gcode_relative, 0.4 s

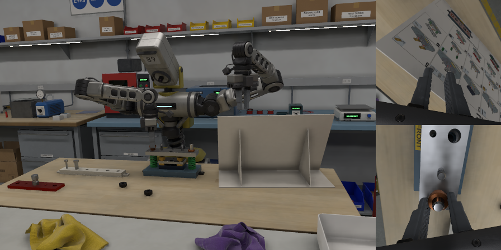R 297 3 125, 0 0 -100, 94 34 0, 27. L 333 395 296, 0 0 -100, -66 75 0, 19. Base. Camera 1564 522 467, -95 -27 -19, -26 96 -4

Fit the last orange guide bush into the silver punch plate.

T1 G91 G1 X-0.2 Y-0.1 Z2.2 A0.0 B0.0 C-30.0 S17.0
